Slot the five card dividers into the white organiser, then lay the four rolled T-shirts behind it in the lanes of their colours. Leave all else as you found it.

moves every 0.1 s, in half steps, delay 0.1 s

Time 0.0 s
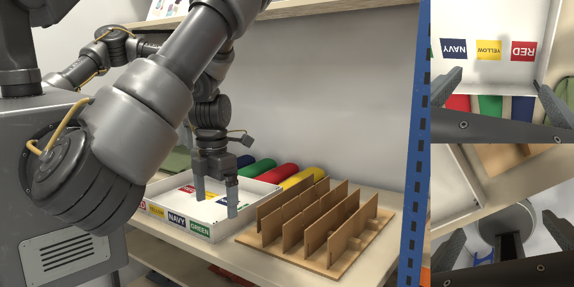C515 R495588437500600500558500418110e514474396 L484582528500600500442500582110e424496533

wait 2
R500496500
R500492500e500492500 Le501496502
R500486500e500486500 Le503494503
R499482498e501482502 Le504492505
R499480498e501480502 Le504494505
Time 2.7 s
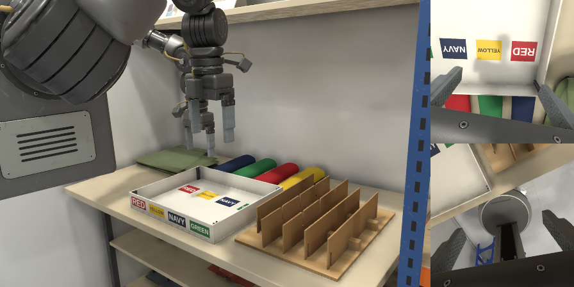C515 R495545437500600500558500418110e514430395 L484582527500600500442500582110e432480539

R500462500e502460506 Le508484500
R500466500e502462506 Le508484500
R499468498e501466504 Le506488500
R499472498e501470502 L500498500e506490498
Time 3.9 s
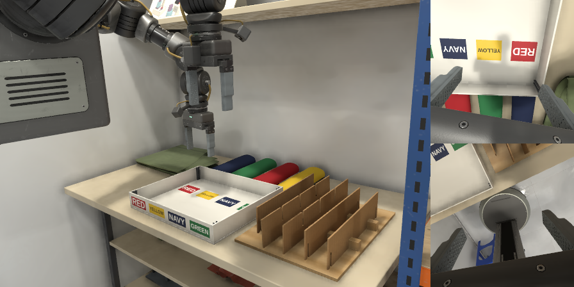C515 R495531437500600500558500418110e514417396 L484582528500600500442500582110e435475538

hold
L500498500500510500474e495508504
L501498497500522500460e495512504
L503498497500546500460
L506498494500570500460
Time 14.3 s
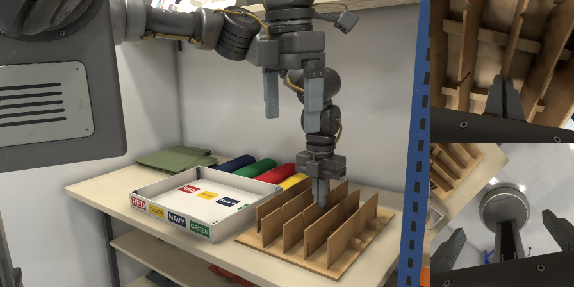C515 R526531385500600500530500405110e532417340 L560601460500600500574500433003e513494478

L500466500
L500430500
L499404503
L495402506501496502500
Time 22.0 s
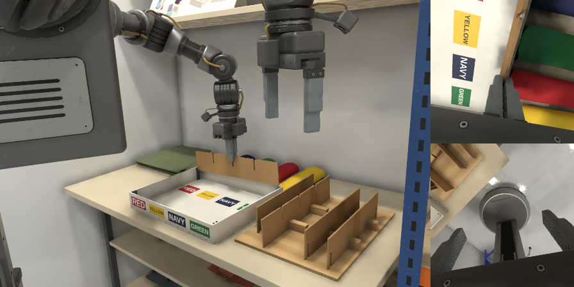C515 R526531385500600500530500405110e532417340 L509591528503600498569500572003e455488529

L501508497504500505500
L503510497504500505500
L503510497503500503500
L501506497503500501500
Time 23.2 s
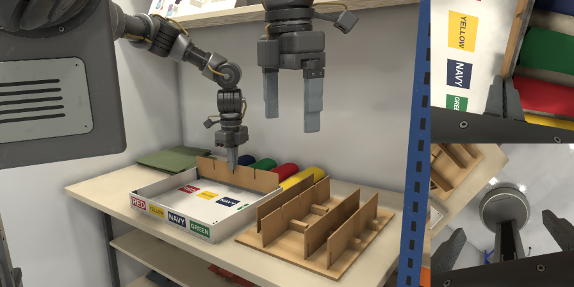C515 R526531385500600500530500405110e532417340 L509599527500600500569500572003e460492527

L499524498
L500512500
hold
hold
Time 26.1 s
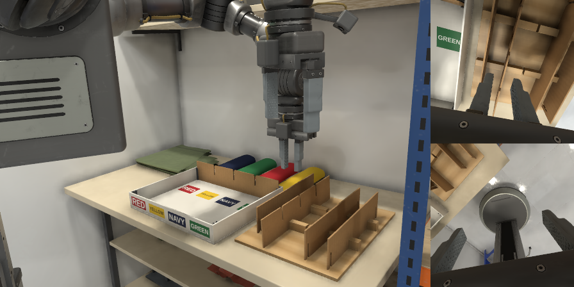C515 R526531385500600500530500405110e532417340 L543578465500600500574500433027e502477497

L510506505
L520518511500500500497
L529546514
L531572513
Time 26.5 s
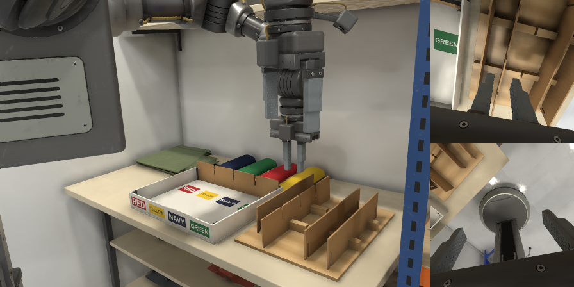C515 R525531385500600500530500405110e532417340 L546582466500600500574500433024e504480495

L522590510
L510590505499500498500
L501570502
L498544501
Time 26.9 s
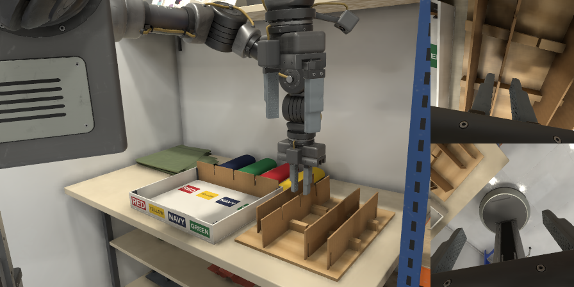C515 R526531385500600500530500405110e532417340 L549598468500600500574500433024e506492491

L500520500
L499510498500500500477
hold
hold
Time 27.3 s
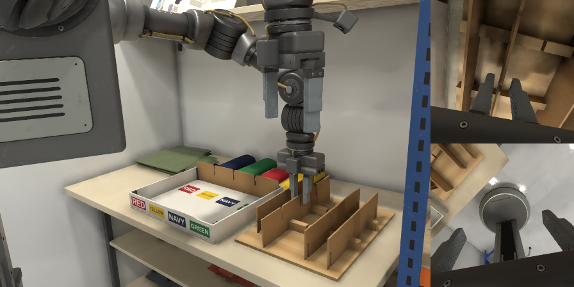C515 R526531385500600500530500405110e532417340 L549601468500600500574500432024e506494490

hold
hold
hold
L500496500
L500486500
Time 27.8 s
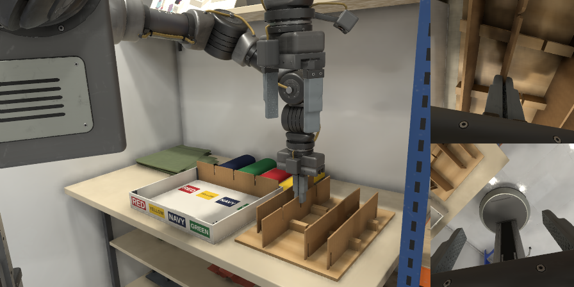C515 R526531385500600500530500405110e532417340 L549601468500600500574500432003e506494490

L500472500
L500440500e499450511
L500412500e497432516
L498404501500498500500
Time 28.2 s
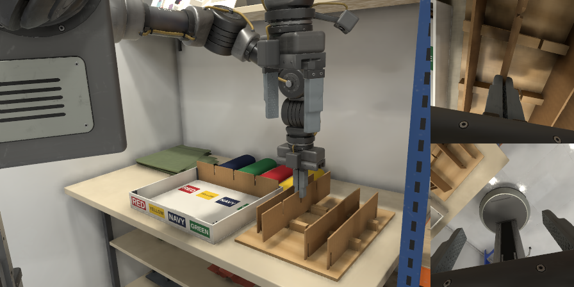C515 R526531385500600500530500405110e532417340 L549593468500600500574500432003e505486492

L487418500500494500500
L459448502500480500500
L426478511499462503500
L393496514498446501500
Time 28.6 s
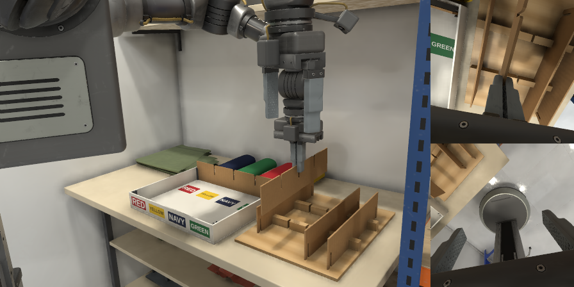C515 R526531385500600500530500405110e532417340 L544579468501600500580500439003e500479500

L376500518498438501500e425504576
L367500516498434501500e418506574
Re499500498 L368500514496432501500e418508565
L366500513496430501500e415510562
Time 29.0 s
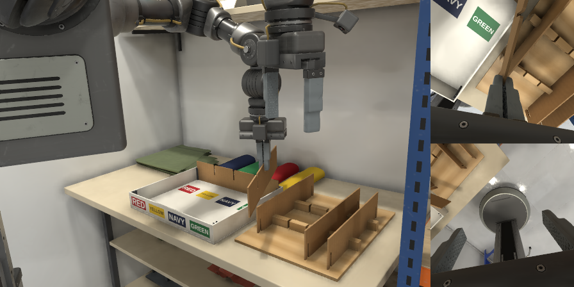C515 R526531385500600500530500405110e532417340 L520579472501600499597499478003e484480515

L368500514498430501500
L367500516499430503500
L367502516499432503500
L365508517498432501500
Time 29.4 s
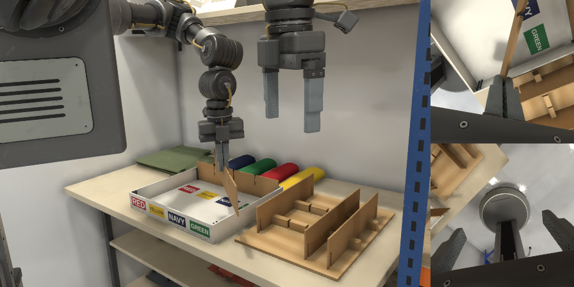C515 R526531385500600500530500405110e532417340 L491579475502600498595499531003e466482525

L368516514498432501500
L380526512498438501500e400526527
L400534510498448501500e410524520
L437530507498468501500
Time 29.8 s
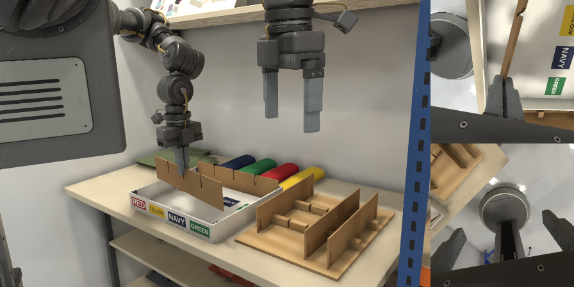C515 R525531385500600500530500405110e532417340 L469583478503600498577499564003e446488531

L472518505499484503500
L494508502
hold
hold
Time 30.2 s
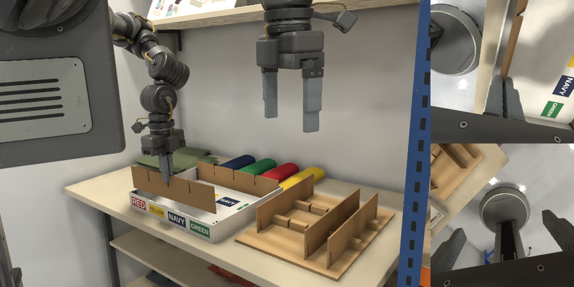C515 R526531385500600500530500405110e532417340 L463586479502600497569500572003e442489532

hold
hold
L500506500501500497500
L500514500
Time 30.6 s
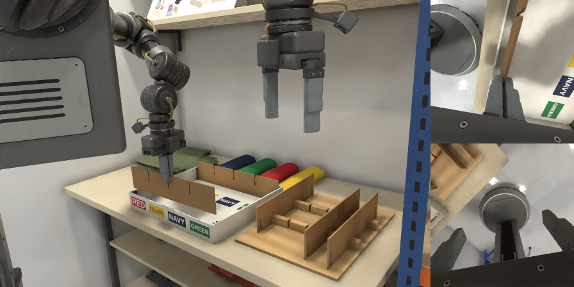C515 R526531385500600500530500405110e532417340 L463586479502600497569500572003e442489532

L500518500
L500514500
L496510501
L497506503501500502500
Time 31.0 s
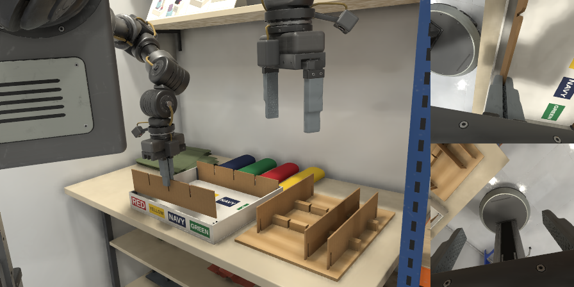C515 R526531385500600500530500405110e532417340 L463590479503600498569499572003e441491532

L497506503503500503500e506512498
L500508500504500505500e517518495
L501514497
L501516497
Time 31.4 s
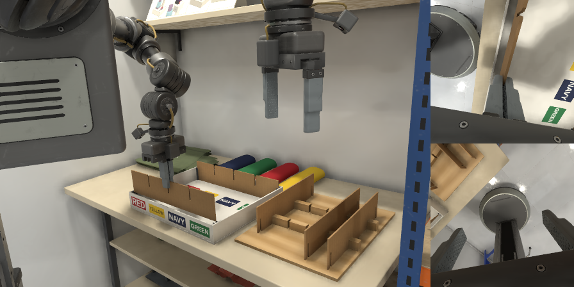C515 R526531385500600500530500405110e532417340 L463591479501600500569500572003e444494531

hold
L499504498
hold
hold
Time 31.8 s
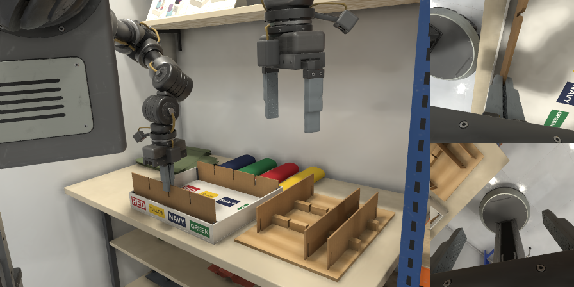C515 R526531385500600500530500405110e532417340 L463593479500600500569500572003e444495531

hold
hold
L500510500
L500524500
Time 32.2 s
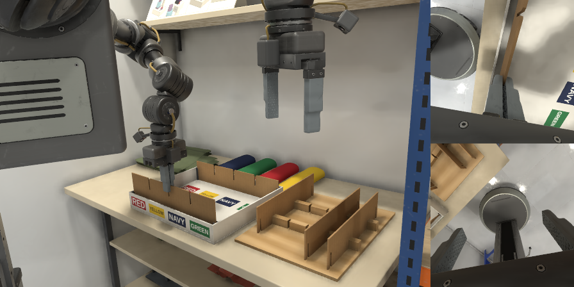C515 R526531385500600500530500405110e532417340 L463593479500600500569500572003e444495531

L500534500
L500538500
L500532500
L500524500502500499500
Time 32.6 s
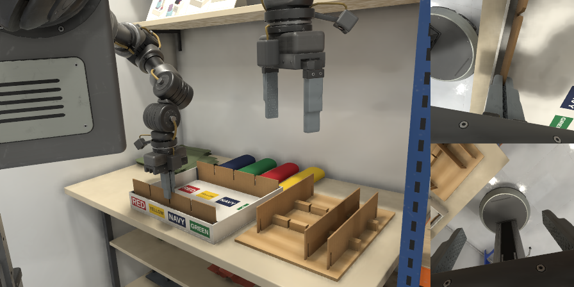C515 R526531385500600500530500405110e532417340 L463600479500600500569500572003e444499530

L500512500
hold
hold
hold
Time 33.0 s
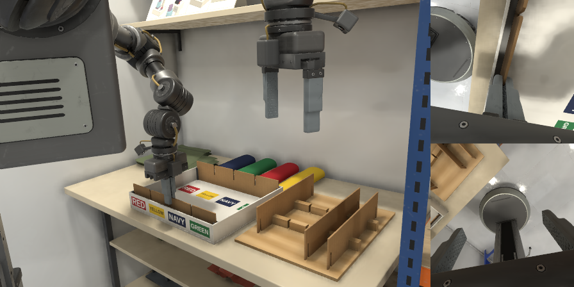C515 R526531385500600500530500405110e532417340 L463602479501600501569499572003e445500530

L500502500500500500524
L500498500
L500486500
L502470499
L510442499500506500500
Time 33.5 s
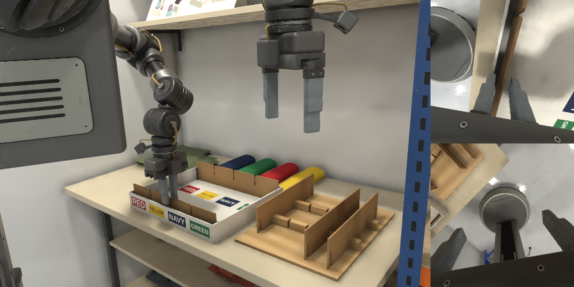C515 R526531385500600500530500405110e532417340 L463599479501600500569499572027e445499530

L525424499500516500500
L562432497500538500500e555452493
L599454494500560500500
L628470494503576501500
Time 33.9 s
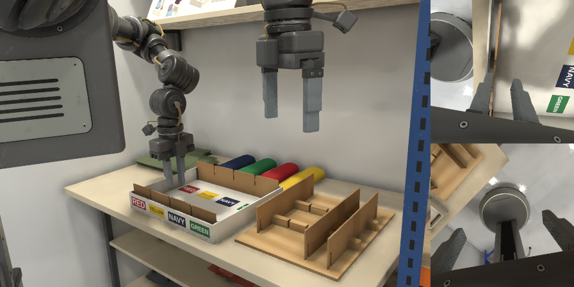C515 R525531385500600500530500405110e532417340 L474587478501600500584499554027e453491529

L636476493503582501500
L638480493501584502500e596474464
L636480493500584500500e586476461
L638478493499586498500e586474454
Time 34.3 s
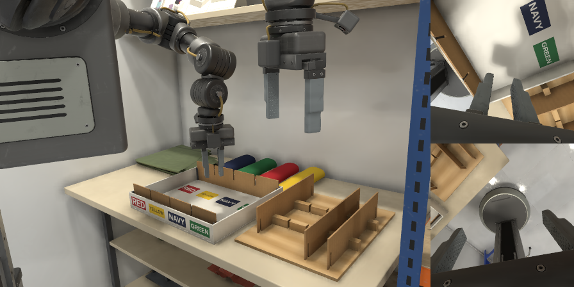C515 R526531385500600500530500405110e532417340 L501583477500600500600500500027e472486522

Re501500497 L634480494500584500500e581476452
L634480494500584500500e581476445
Re502500499 L628482494500580500500e576478443
L599486494499562498500
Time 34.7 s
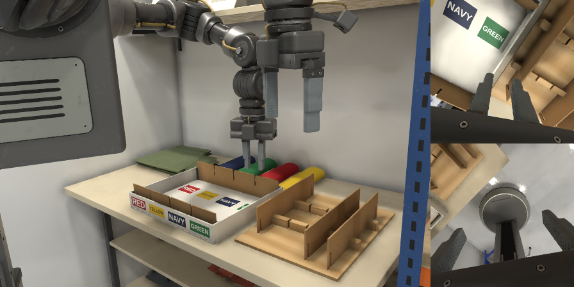C515 R526531385500600500530500405110e532417340 L530579475499600500581500442027e488481511

L560490496499538498500
L525496499501518497500
hold
L499500503
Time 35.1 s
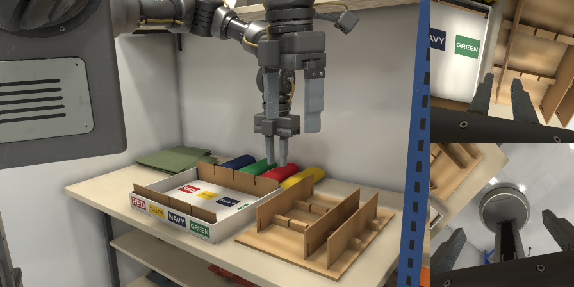C515 R526531385500600500530500405110e532417340 L536578475500600500574500432027e493480507

hold
hold
L509506503
L519518509500500500497
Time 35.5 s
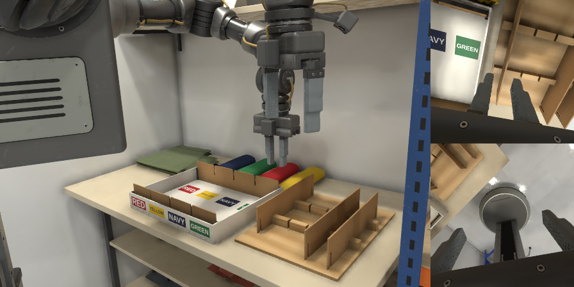C515 R526531385500600500530500405110e532417340 L536578475501600500574500432027e493480507

L528546514
L530572516
L523590512
L510590505500500500500
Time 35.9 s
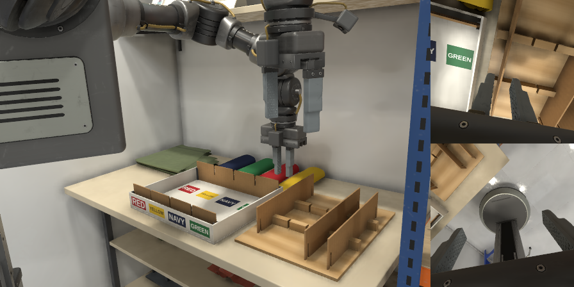C515 R526531385500600500530500405110e532417340 L542593478500600500574500432024e496488503

L500570500
L499544498
L500520500
L500508500500500500477
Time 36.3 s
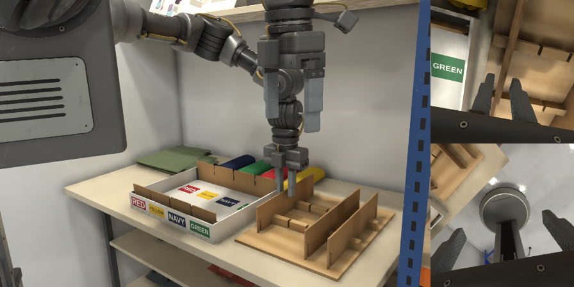C515 R526531385500600500530500405110e532417340 L542601478500600500574500432024e497496501

hold
L500500500
hold
hold
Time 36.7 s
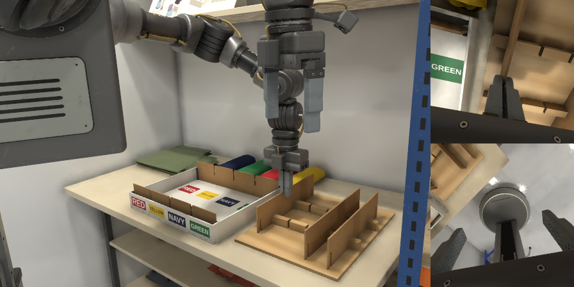C515 R526531385500600500530500405110e532417340 L542601478500600500574500432002e497496501

hold
L500498500
L500486500
L500466500
L500432500e496448514
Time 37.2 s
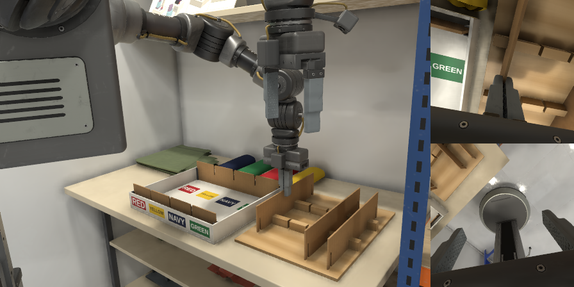C515 R526531385500600500530500405110e532417340 L542597478500600500574500432002e497494501

L498406501
L494402502
L483422505
L451456524500500500500
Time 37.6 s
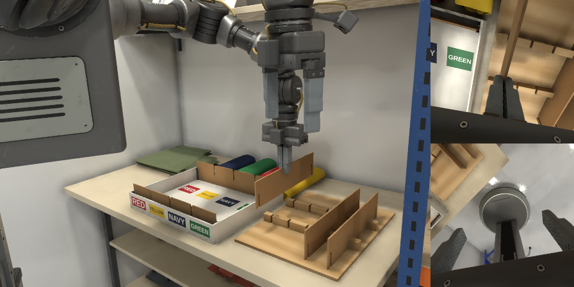C515 R526531385500600500530500405110e532417340 L540581478500600500574500432002e494482506

L415482543
L386498559
L375500564
Re500502500 L372500565500502500500e385492567
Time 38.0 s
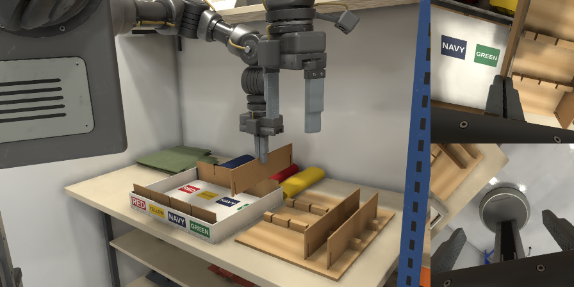C515 R526531385500600500530500405110e532417340 L521579489501600500574499432002e477480519

L371500563
L372500561501502502500
L373500563
L374502565
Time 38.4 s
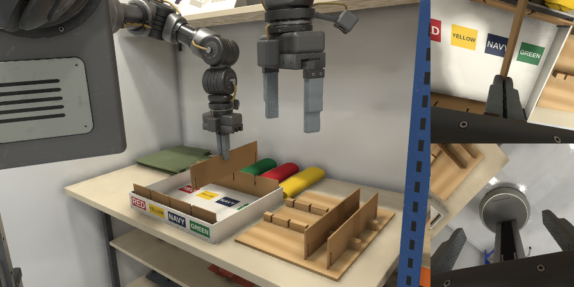C515 R526531385500600500530500405110e532417340 L493579503500600500573500431002e451480530

L372506565500502500500
L381512560
L398514551
L434512531
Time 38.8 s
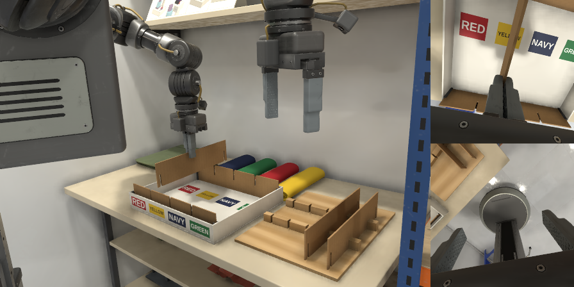C515 R525531385500600500530500405110e532417340 L471581515501600500572499431002e423482533

L469508516501500502500
L495504504
hold
hold
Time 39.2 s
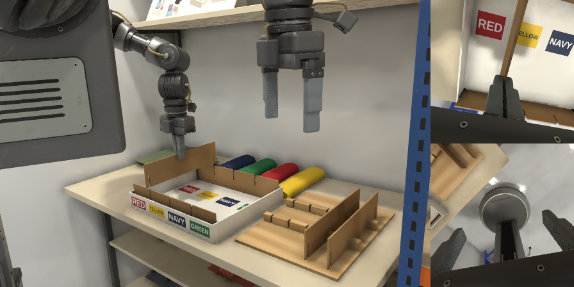C515 R526531385500600500530500405110e532417340 L469582516500600500572500431002e419483533

hold
hold
hold
L502504499
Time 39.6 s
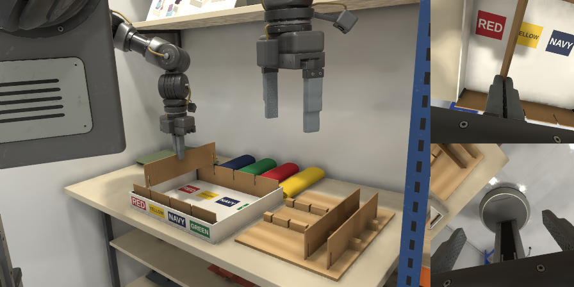C515 R525531385500600500530500405110e532417340 L468582516500600500572500431002e419483533

L502512499
L499520498
L499522498498500501500
L500522500497500503500
